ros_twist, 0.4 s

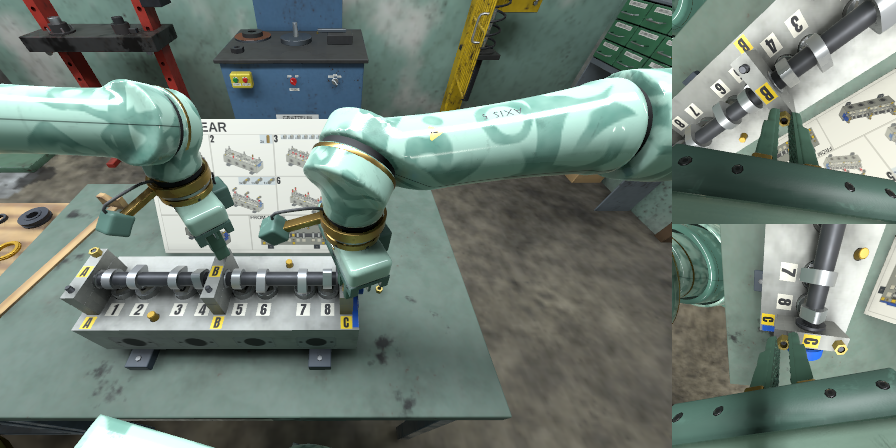R 355 40 187, 0 0 -100, 84 54 0, 12. L 376 255 187, 0 0 -100, 61 79 0, 12. Base. Head 12 48. Camera 158 16 535, 65 14 -74, 21 -98 0

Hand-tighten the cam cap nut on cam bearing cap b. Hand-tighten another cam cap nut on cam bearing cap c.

right_twist: {linear: {x: 0.000, y: -0.001, z: 0.000}, angular: {x: -0.01, y: 0.01, z: -2.01}}
right_gripper: {position: 0.000}
left_twist: {linear: {x: -0.001, y: -0.001, z: -0.001}, angular: {x: 0.01, y: 0.00, z: -2.01}}
left_gripper: {position: 0.000}
cmd_vel: {linear: {x: 0.000, y: 0.000}, angular: {z: 0.000}}
head: {pan: 0.00, tilt: 0.00}
